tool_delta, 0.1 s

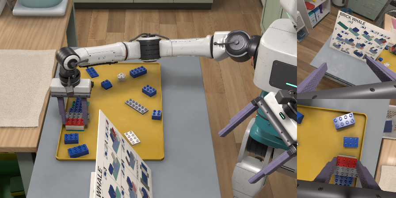R -250 1142 1308, 0 100 0, -100 0 2, 63. L 228 862 859, -64 76 -7, -45 -30 84, 128. Base. Camera 1185, 0 62 78, 100 -1 0

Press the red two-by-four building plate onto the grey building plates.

R500500500500500500515 L500500500 B500500500
